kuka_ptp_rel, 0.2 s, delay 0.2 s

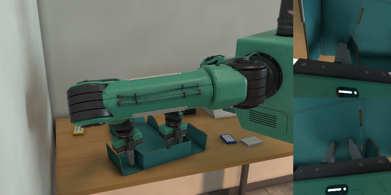R joints 73 7 -104 102 66 -80 120, 427 79 15, 7 -2 -100, -34 -94 0, 33. L joints 87 57 -117 112 85 -58 35, 476 275 28, -6 -15 -99, -33 -93 16, 0. Torso joints 665. Base. Camera -217 959 649, 63 -70 -34, -75 -66 0

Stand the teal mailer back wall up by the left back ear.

R: PTP_REL {A1 0.00, A2 0.01, A3 0.00, A4 -0.04, A5 0.02, A6 0.02, A7 -0.05}
R: GRIP(33.6)
L: PTP_REL {A1 2.00, A2 -4.85, A3 2.23, A4 -4.68, A5 5.52, A6 -6.66, A7 -0.75}
L: GRIP(52.1)
